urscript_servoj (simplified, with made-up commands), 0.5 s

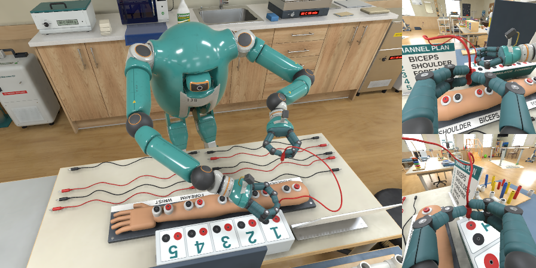R joints 85 34 -56 52 135 -24 19, 764 11 153, 56 79 -24, 82 -57 2, 4, tips 0 -12 130, 12 8 131, -12 10 131. L joints 64 57 -45 116 9 -44 152, 642 100 207, 88 -41 -22, -43 -90 -2, 4, tips 0 12 130, 12 -8 131, -12 -11 131. Torso joints 426. Base. Camera 1050 -325 780, -70 25 -67, 35 94 -1
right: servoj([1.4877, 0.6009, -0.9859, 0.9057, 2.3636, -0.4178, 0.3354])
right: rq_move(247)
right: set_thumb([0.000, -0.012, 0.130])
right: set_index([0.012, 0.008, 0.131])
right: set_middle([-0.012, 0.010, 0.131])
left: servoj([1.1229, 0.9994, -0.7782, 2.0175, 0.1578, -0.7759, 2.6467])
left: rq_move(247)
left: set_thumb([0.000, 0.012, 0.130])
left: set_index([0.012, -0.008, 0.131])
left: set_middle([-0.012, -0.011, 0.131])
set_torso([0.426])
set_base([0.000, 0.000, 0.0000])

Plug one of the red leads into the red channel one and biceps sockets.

right: servoj([1.4718, 0.5815, -0.9586, 0.8873, 2.3656, -0.4231, 0.2994])
right: rq_move(255)
right: set_thumb([0.000, 0.003, 0.118])
right: set_index([0.012, -0.004, 0.123])
right: set_middle([-0.012, -0.003, 0.124])
left: servoj([1.1222, 0.9996, -0.7783, 2.0169, 0.1575, -0.7740, 2.6467])
left: rq_move(255)
left: set_thumb([0.000, -0.003, 0.119])
left: set_index([0.012, 0.004, 0.123])
left: set_middle([-0.012, 0.003, 0.123])
set_base([0.000, 0.000, 0.0001])
